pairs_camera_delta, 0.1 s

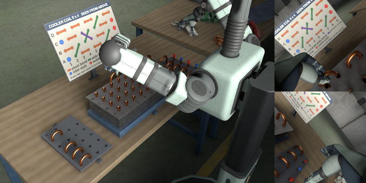R 276 -338 1570, -1 78 62, -76 -41 51, 81, tips 13 -10 103, 18 89 104, 3 90 105, -11 90 102. L -118 -101 1371, 12 68 73, 75 42 -51, 7, tips 10 -15 106, 16 -34 98, 4 -35 95, -8 -27 57. Base. Camera 1838, 0 -78 -63

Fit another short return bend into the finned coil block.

R: position x=+0 y=+0 z=+0 rotation rx=+0.1 ry=+0.0 rz=+0.0 | L: position x=-1 y=+2 z=+3 rotation rx=+0.0 ry=+1.6 rz=-2.0 grip=-7 thumb thumb_x=+0 thumb_y=-8 thumb_z=-1 index index_x=+1 index_y=+3 index_z=-2 middle middle_x=+0 middle_y=+3 middle_z=-2 ring ring_x=+0 ring_y=+0 ring_z=+0 | base forward=+0 left=+0 turn_left=+0.0
